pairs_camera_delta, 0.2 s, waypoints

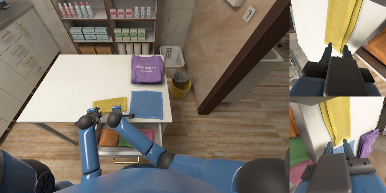R -173 92 823, -11 -11 99, -13 -98 -12, 36. L -313 106 817, -12 -10 99, 20 97 12, 36. Base. Head 0 55. Camera 1598, 0 -57 -82

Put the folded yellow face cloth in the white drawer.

R: position x=+20 y=-5 z=-13 rotation rx=-4.5 ry=+1.4 rz=+0.2 grip=+3 | L: position x=+3 y=-8 z=-8 rotation rx=-4.5 ry=+1.5 rz=-6.6 | base forward=+0 left=+0 turn_left=+0.0
